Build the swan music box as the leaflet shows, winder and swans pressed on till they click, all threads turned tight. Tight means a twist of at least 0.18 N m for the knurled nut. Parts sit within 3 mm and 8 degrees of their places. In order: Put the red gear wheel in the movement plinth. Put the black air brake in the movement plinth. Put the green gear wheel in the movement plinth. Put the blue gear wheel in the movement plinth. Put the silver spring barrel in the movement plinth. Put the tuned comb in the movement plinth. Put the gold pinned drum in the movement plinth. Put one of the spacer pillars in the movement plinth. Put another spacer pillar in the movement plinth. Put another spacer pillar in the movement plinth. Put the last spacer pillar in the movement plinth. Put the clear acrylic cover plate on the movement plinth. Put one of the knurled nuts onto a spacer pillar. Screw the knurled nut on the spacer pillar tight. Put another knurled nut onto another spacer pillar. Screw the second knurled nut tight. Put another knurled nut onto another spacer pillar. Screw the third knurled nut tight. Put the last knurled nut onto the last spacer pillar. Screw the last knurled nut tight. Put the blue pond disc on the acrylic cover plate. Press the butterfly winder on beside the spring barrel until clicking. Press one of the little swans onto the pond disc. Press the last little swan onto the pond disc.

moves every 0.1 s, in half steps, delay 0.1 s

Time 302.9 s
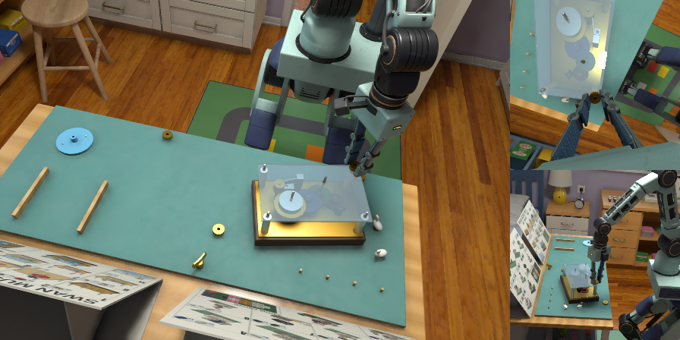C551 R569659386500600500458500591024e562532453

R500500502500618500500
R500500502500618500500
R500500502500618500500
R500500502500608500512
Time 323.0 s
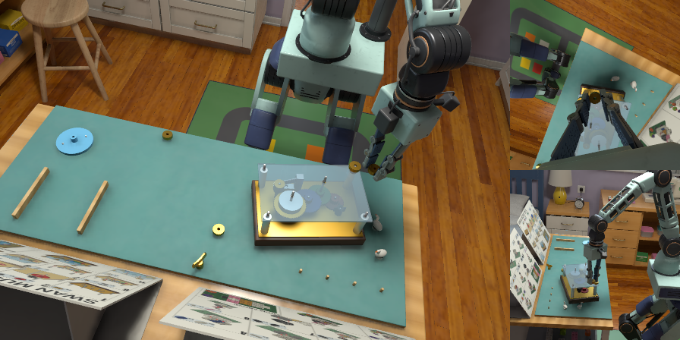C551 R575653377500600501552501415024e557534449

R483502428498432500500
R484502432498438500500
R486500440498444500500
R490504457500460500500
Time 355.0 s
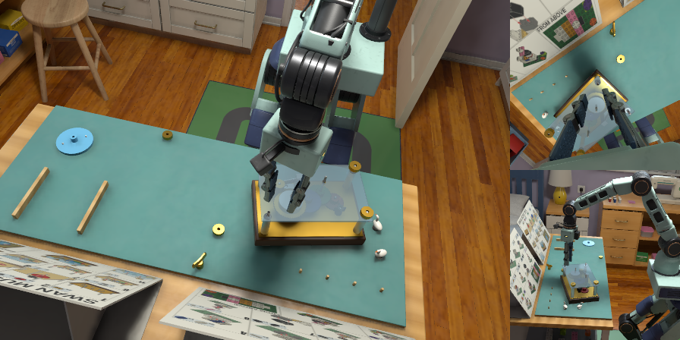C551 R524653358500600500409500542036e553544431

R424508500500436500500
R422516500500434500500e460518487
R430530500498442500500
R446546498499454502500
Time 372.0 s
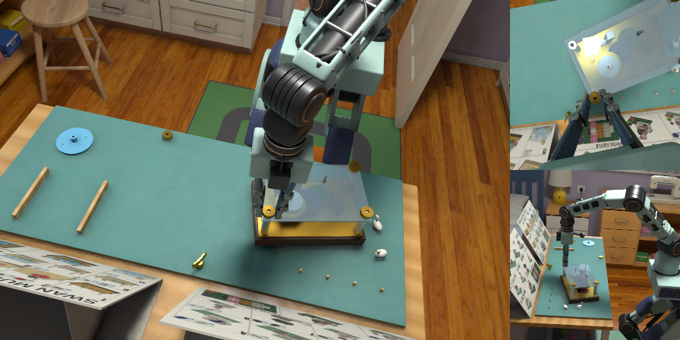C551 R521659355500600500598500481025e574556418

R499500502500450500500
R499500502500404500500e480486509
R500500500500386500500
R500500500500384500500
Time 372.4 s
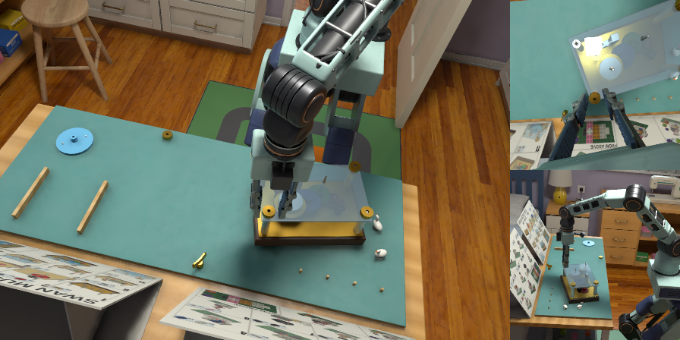C551 R521659355500600500599500510036e572555419

R498498500500382500500
R498500500500382500500
R500500500500382500500
R500500500500384500500
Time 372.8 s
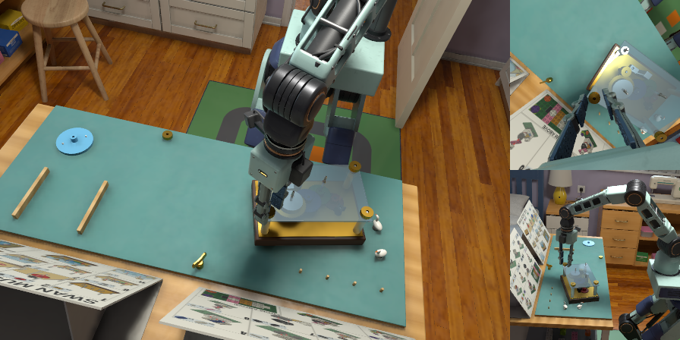C551 R521659355500600501554500584036e565551421

R500500500500384500500
R498500500500384498500
R498500500501384498500
R500500500500382500500
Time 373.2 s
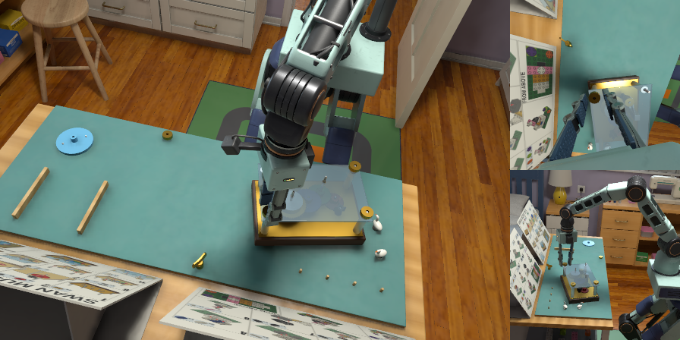C551 R521659355500600500469500595036e558548424

R500498498500382500500
R500498500500384500500
R500500500500384500500
R500500500500384500500
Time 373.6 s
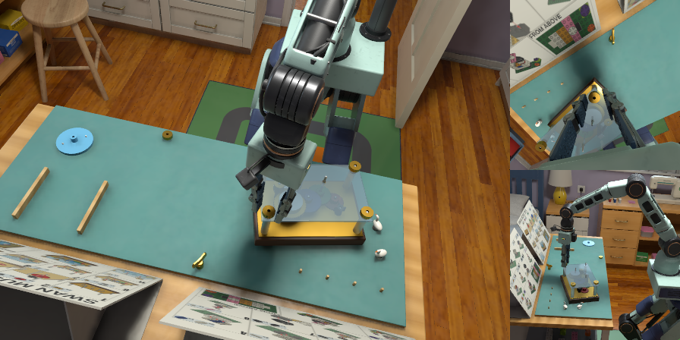C551 R521659355500600500411499546036e551547426

R500500498500380500500
R500500498502380500500e479502505
R500500500502384500500
R502500500500384498500
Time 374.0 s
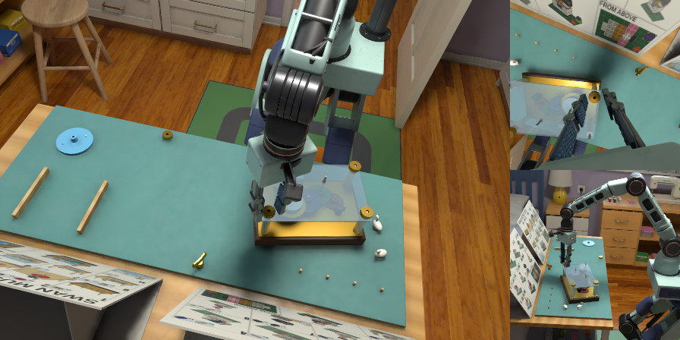C551 R521659355499600501414500449036e546547428

R500500500500382498500
R500500500500384500500
R502500500500384500500
R502500500500382500500
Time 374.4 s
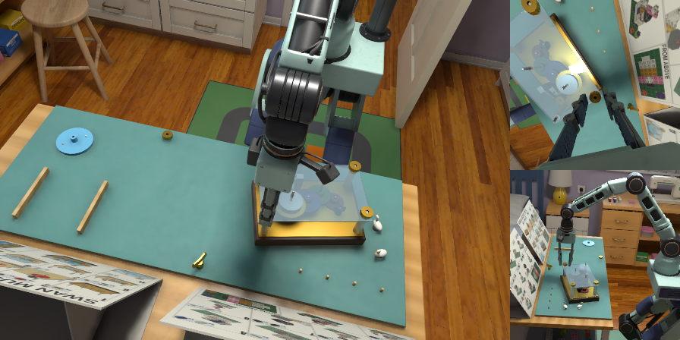C551 R521659355500600501485501401036e540547430

R500502500500382500500
R500502500500380500500
R500500502500382500500
R500500502500392500464
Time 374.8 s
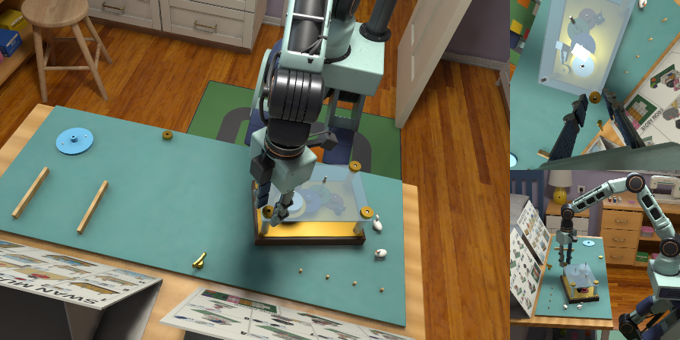C551 R521659355499600500568501426036e533548432

R500500500502434500500
R500500500501480498500
R500500500500502498500
hold
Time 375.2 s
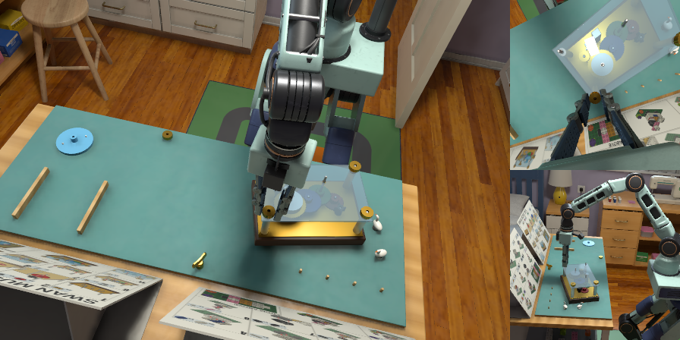C551 R521659355500600501595501469025e529549432

hold
hold
hold
R500500500500550500500
R500500500500600500500
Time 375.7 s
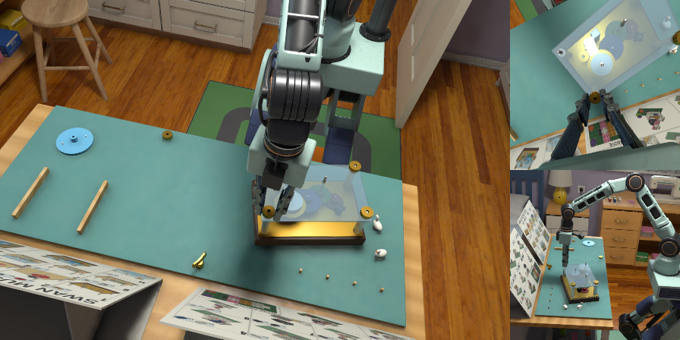C551 R521659355500600501595500468024e529549433

R500500500500616500500
R500500500500618502500
R498500500500616502500
R498500500500616502500e535496490
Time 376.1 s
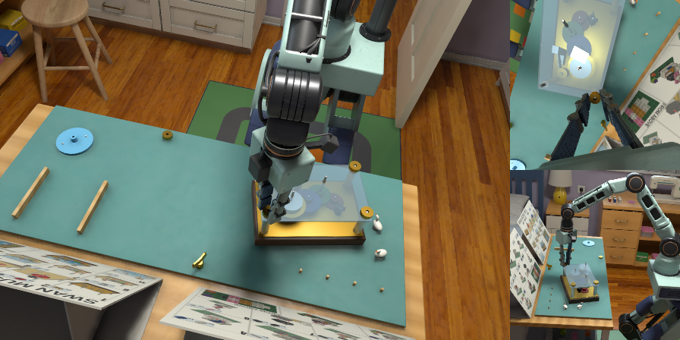C551 R521659355500600500541500409024e535548431

R498500500500616500500
R498500500500618500500
R498500500500618502500
R496500501500618502500
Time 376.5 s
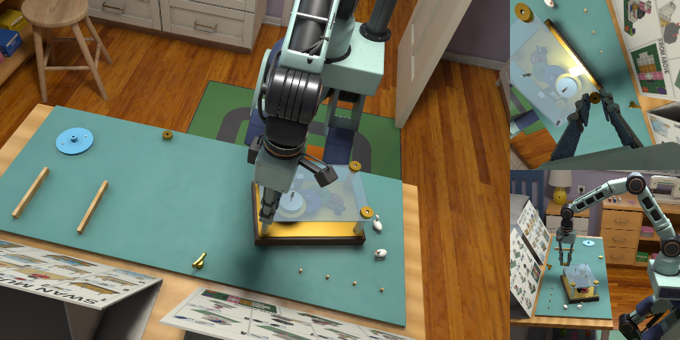C551 R521659355500600500456500410024e541547429

R497500503500616502500
R497500503500616502500
R499500502502620500500
R499500504502616500500
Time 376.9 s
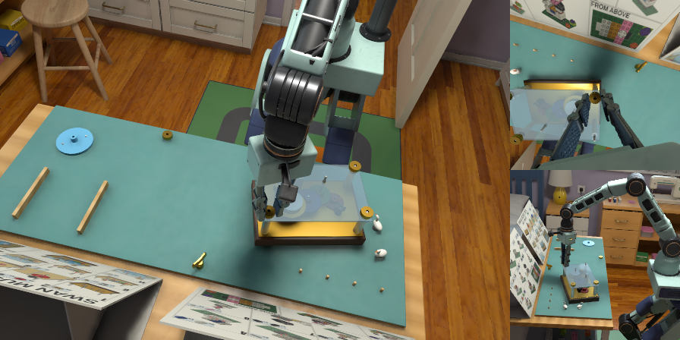C551 R521659355500600500402500479024e547547428

R499500504500618502500
R499500504500618502500
R499500504502616500500e536506487
R501500504502618500500
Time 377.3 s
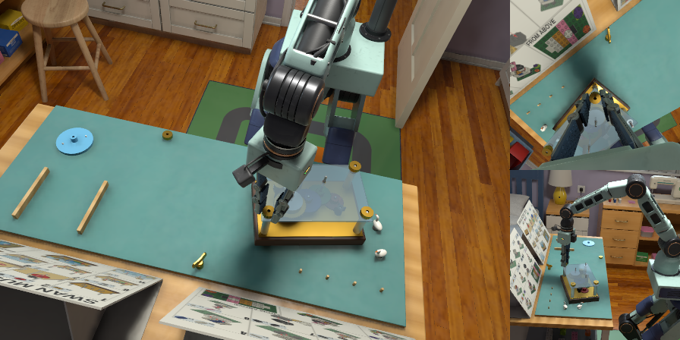C551 R521659355500600500422500563024e553548426

R501500504502618501500
R501500504500616502500
R503500503500618500500
R503500503502618500500
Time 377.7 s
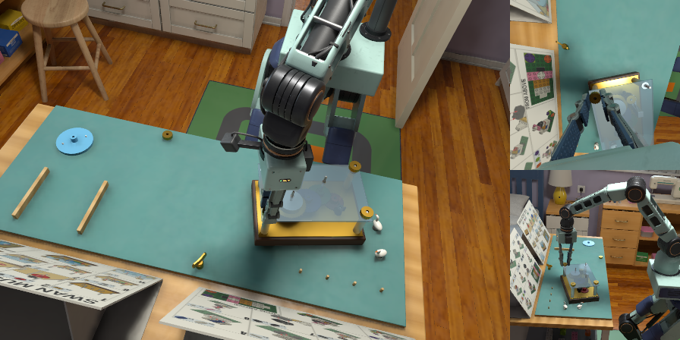C551 R521659355500600500499500600024e561549423

R502500501502616500500
R502500501502616500500
R502500501500616500500
R502500501500616500500
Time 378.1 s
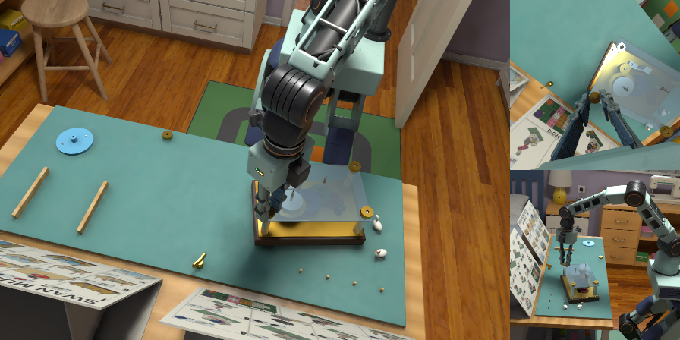C551 R521659355500600500578500563024e567552420

R502500500500620500500
R502500500502610500512
R502500500502564500500
R500502500500510502500
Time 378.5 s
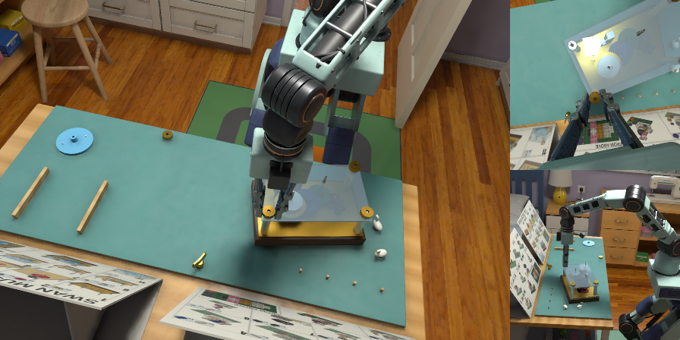C551 R521659355500600500600500491024e574556418

R498500500500450502500e493496504
R500500500500404500500
R500500500500386498500
R499500502500384500500
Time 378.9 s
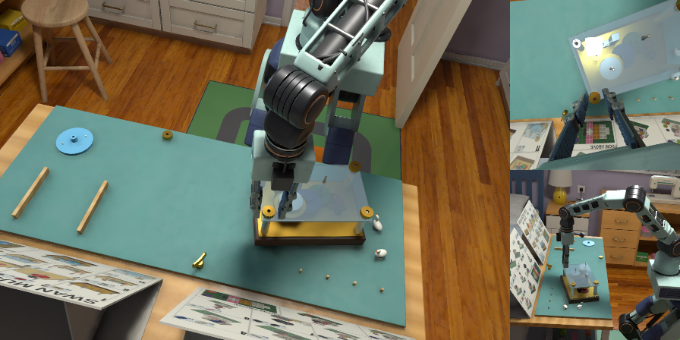C551 R521659355500600500599500511036e572555418

R498500500500384500500
R500500500500380500500
R498498500500380500500
R500498502500384500500
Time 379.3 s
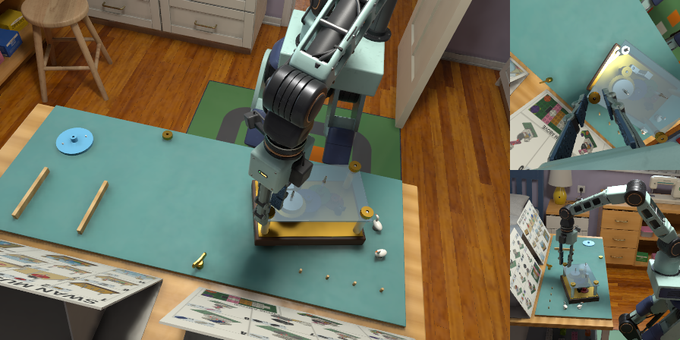C551 R521659355499600500554500584036e565551422

R500500500502382500500
R500500500502382500500
R498500500500382498500
R498500500500382498500
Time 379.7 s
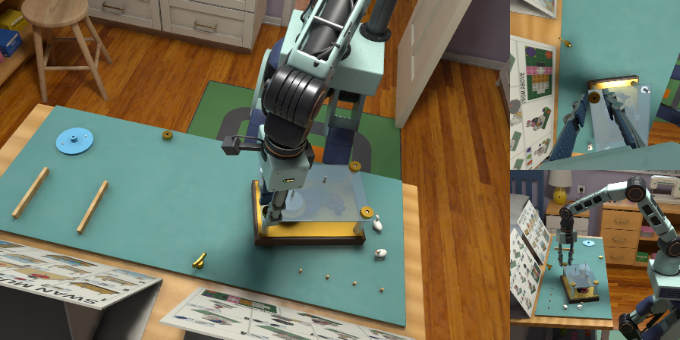C551 R521659355499600501469499595036e558549424

R498500499500382500500
R501500498500384500500e479498505
R500500500500384500500
R500500500500382500500
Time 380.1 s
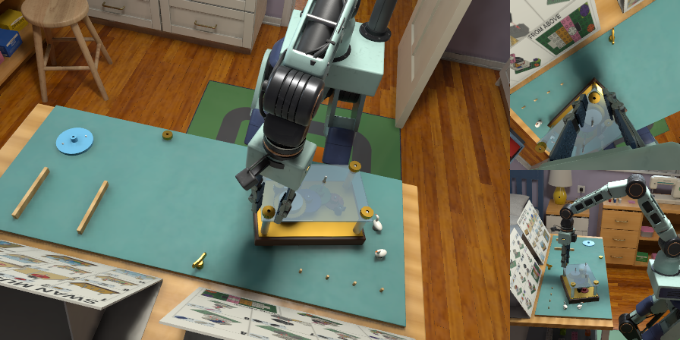C551 R521659355500600500407500536036e552547426

R500500500502384500500
R500500498502382500500
R500500498500380500500
R500500500500384498500
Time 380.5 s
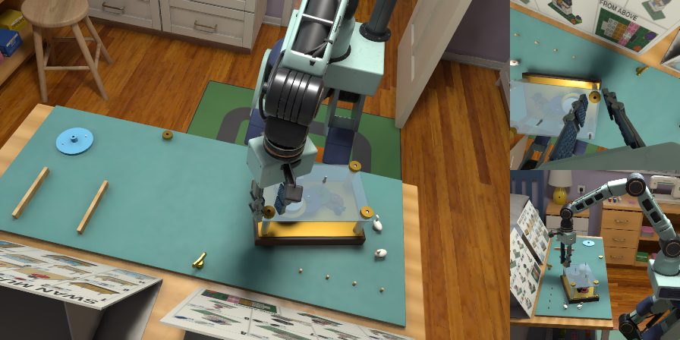C551 R521659355499600501414500449036e545547428

R502500500500384498500
R502500500500384500500
R502500500500382500500
R500500500500380500500
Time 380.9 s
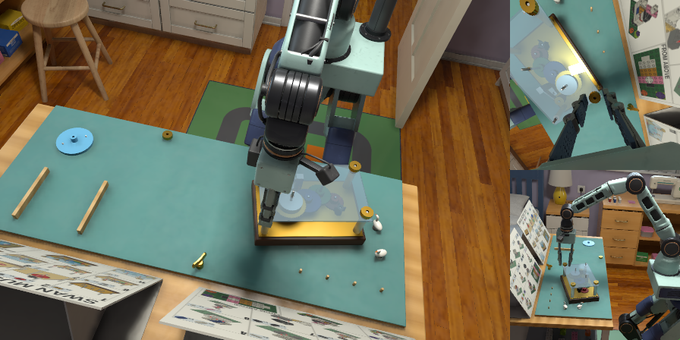C551 R521659355500600501484500401036e539547430

R500500500500382500500
R500500502500382500500
R500500502500384500500
R500500500502392500464e479504505
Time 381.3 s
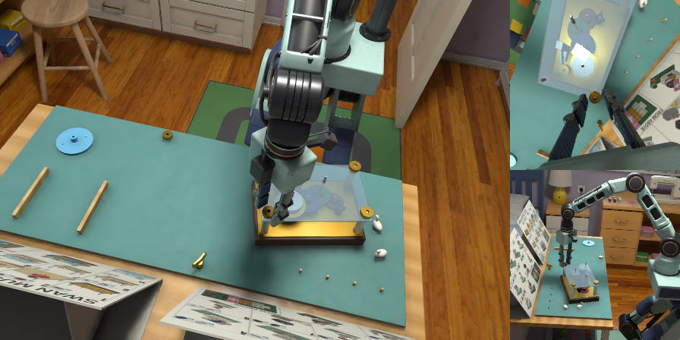C551 R521659355499600500568501426036e533548432

R500500500502438500500
hold
hold
R500500500500502498500
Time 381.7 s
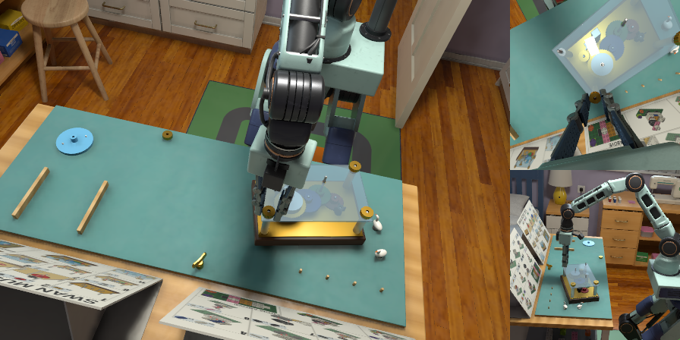C551 R521659355499600501595501469025e530549432

hold
hold
R500500500500550500500
R500500500498600500500
